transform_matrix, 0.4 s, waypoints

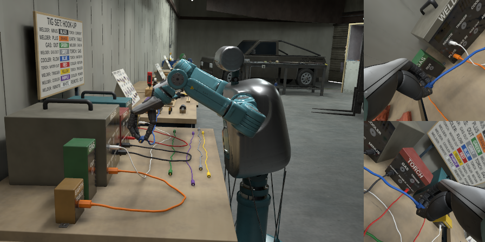R 503 -72 1026, 5 -16 -99, 100 1 5, 11, tips 15 33 124, 23 58 126, 7 58 125. L 497 592 1026, 4 16 -99, -100 0 -4, 10, tips 14 -32 124, 24 -57 126, 7 -57 125. Base. Camera 330 1726 1324, 3 -98 -21, -100 -4 3
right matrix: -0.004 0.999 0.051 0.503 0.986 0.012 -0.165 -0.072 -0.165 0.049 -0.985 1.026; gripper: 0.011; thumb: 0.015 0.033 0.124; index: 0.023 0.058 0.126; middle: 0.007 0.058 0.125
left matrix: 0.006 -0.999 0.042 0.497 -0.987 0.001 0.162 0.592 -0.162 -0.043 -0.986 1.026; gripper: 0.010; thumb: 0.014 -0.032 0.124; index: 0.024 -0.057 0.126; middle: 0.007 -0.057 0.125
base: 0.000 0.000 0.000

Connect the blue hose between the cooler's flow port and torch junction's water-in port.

right matrix: -0.013 0.998 0.054 0.502 0.986 0.022 -0.163 -0.071 -0.164 0.051 -0.985 1.027; gripper: 0.000; thumb: 0.018 0.053 0.117; index: 0.022 0.048 0.122; middle: 0.006 0.048 0.121
left matrix: 0.006 -0.999 0.044 0.496 -0.987 0.002 0.162 0.592 -0.162 -0.044 -0.986 1.027; gripper: 0.000; thumb: 0.017 -0.051 0.118; index: 0.022 -0.048 0.122; middle: 0.006 -0.049 0.121
base: 0.011 -0.003 0.000
